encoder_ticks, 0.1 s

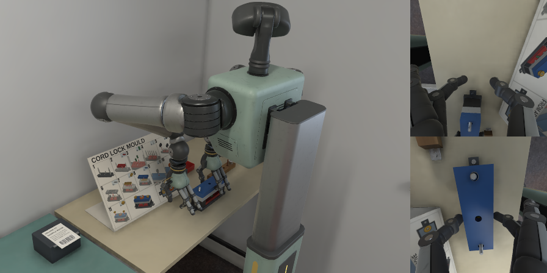R joints 79 27 -120 125 -67 -26 -1, 303 -124 86, -2 -2 -100, -100 -10 2, 55, tips 0 -38 144, 23 87 141, 0 35 146, -23 78 145. L joints 82 18 -122 125 -65 -25 18, 295 87 93, 0 0 -100, 100 9 0, 42, tips 0 30 145, 23 -102 129, 0 -29 147, -23 -100 131. Torso joints 866. Base. Camera -600 1012 1018, 58 -69 -44, -74 -67 8
2952,2356,685,3468,1291,1754,2039,55,0,-38,144,23,87,141,0,35,146,-23,78,145,2987,2257,658,3470,1312,1761,2257,42,0,30,145,23,-102,129,0,-29,147,-23,-100,131,866,0,0,2048

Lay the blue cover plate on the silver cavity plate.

2961,2356,691,3478,1282,1762,2051,66,0,-43,144,23,96,134,0,41,147,-23,92,137,2987,2257,658,3471,1312,1761,2257,42,0,31,145,23,-102,130,0,-29,147,-23,-103,128,866,0,0,2048
